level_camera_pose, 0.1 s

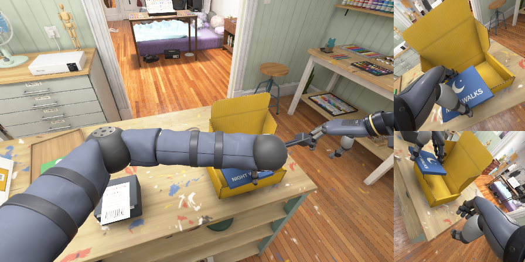R 403 444 401, -4 100 3, -78 -5 63, 40, tips 15 19 124, 21 74 125, 4 75 125, -13 75 122, -28 77 109. L 150 460 349, 15 99 4, 28 -1 -96, 96, tips 16 6 125, 21 -105 124, 4 -105 125, -13 -104 122, -28 -99 105. Base. Head -1 42. Camera 591, 0 67 74, 100 0 0
R601611350496600503422495563040t500500500i500500500m500500500r500500500l500500500 L537615337515599504528499404096t500500500i500500500m500500500r500500500l500500500 B500500500 E500500

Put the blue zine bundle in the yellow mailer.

R601611350496600503422494563040 L541619348506600501528500404081t501469503i500516504m500505500r500504501l500499500
